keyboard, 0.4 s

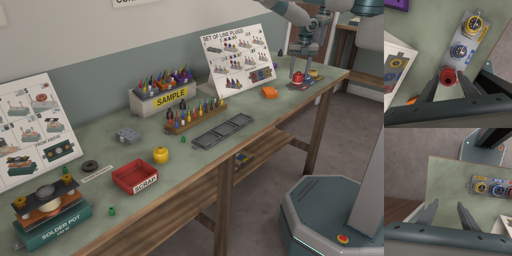R 709 513 1758, 0 100 0, -70 0 -72, 60. L 536 595 1494, 0 100 0, 99 0 -16, 60. Base. Camera 651, 0 52 86, 100 0 0

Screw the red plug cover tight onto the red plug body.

L> q51
